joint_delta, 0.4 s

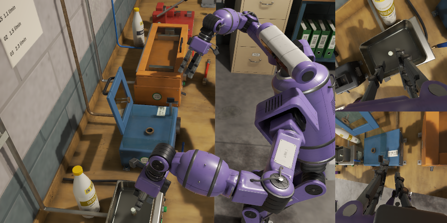R joints 100 75 -45 120 -81 76 -105, 535 -49 320, 30 46 -84, 3 -88 -47, 24. L joints -20 94 51 91 -90 80 0, 481 620 218, 30 12 -95, 1 -99 -12, 36. Torso joints 454. Camera 165 1157 1193, 27 -69 -67, -93 -36 -1

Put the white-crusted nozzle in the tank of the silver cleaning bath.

R500500500500499500501500 L501392610630398510536500
